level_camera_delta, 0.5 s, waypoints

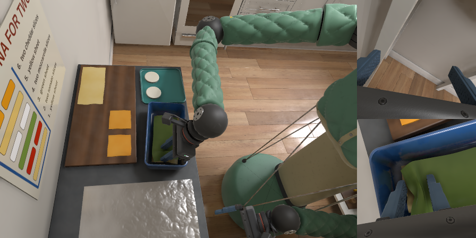R 52 646 295, -47 88 -5, -1 5 100, 33. L 277 824 99, -89 44 -12, -29 -34 90, 110. Camera 1559, 12 83 55, 99 -15 0

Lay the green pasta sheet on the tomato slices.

R500500497500500500500 L500500500500500500500
